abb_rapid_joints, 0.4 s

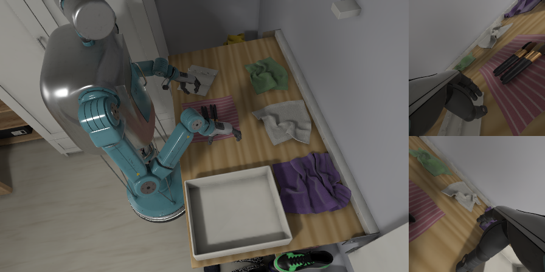R joints 9 21 -18 129 8 -92 26, 415 -204 948, 0 0 -100, 100 0 0, 96, tips 15 -10 123, 21 104 125, 4 105 125. L joints -20 13 -16 127 -10 -62 23, 331 187 844, 7 0 -100, -100 0 -7, 24, tips 15 -28 124, 21 -66 125, 4 -66 125. Torso joints 389. Base. Camera 328 -797 1915, 1 55 -84, 98 -18 -11
T_ROB_R: MoveAbsJ [9.1,20.9,-17.6,128.6,7.5,-91.8,26.3], vmax, fine, tool0;
T_ROB_R: g_MoveTo 96.0;
T_ROB_R: Set_thumb [15.2,-10.3,123.4];
T_ROB_R: Set_index [21.2,104.3,124.6];
T_ROB_R: Set_middle [4.1,105.0,125.3];
T_ROB_L: MoveAbsJ [-19.9,12.6,-15.9,127.3,-10.2,-62.3,23.0], vmax, fine, tool0;
T_ROB_L: g_MoveTo 23.6;
T_ROB_L: Set_thumb [14.9,-27.7,123.9];
T_ROB_L: Set_index [21.0,-66.1,125.3];
T_ROB_L: Set_middle [4.1,-66.4,125.4];
Set_torso [389.4];
Set_base [0.0,0.0,0.0];

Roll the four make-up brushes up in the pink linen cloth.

T_ROB_R: MoveAbsJ [3.6,18.9,-21.2,130.2,2.2,-88.7,29.2], vmax, fine, tool0;
T_ROB_R: g_MoveTo 83.2;
T_ROB_R: Set_thumb [15.3,-2.3,124.0];
T_ROB_R: Set_index [21.1,99.4,125.3];
T_ROB_R: Set_middle [4.1,99.6,125.3];
T_ROB_L: MoveAbsJ [-21.2,12.6,-16.3,127.5,-9.6,-61.5,23.2], vmax, fine, tool0;
T_ROB_L: g_MoveTo 26.0;
T_ROB_L: Set_thumb [14.9,-26.0,123.9];
T_ROB_L: Set_index [21.0,-66.9,125.3];
T_ROB_L: Set_middle [4.1,-66.8,125.4];
